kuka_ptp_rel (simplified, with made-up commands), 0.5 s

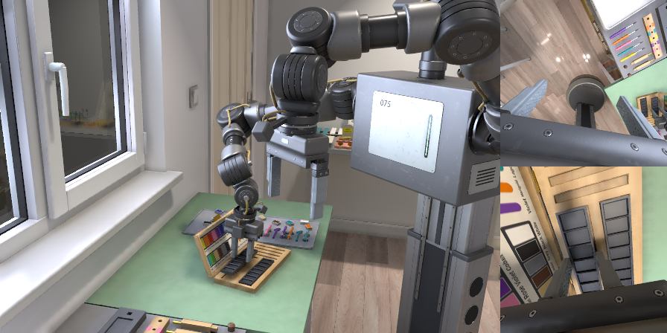R joints 65 55 -100 116 -69 -29 116, 372 -362 54, 3 -5 -100, -52 85 -6, 39. L joints 129 10 -128 75 -72 44 149, 599 178 457, 0 0 -100, 0 -100 0, 110. Torso joints 807. Base. Camera 1090 809 756, -51 -81 -29, -85 53 2

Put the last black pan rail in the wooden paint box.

R: PTP_REL {A1 -0.39, A2 -0.28, A3 0.01, A4 -0.67, A5 0.43, A6 -0.12, A7 -0.49}
R: GRIP(35.1)
L: PTP_REL {A1 -0.05, A2 -0.04, A3 -0.08, A4 -0.15, A5 0.01, A6 0.06, A7 -0.11}
